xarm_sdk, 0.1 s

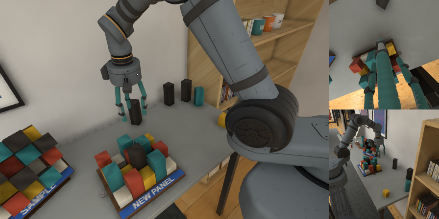R 581 177 188, 8 -3 -100, 29 -96 5, 72. Base. Camera 89 398 557, 65 -50 -57, -63 -77 -5
arm.set_servo_cartesian([580.6, 176.8, 188.3, 177.0, -3.8, 17.0])
arm.set_gripper_position(480)
base.move(0.0, 0.0, 0.0)

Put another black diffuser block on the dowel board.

arm.set_servo_cartesian([629.6, 151.6, 186.3, 177.6, -4.6, 17.7])
base.move(-0.1, 0.0, 0.0)
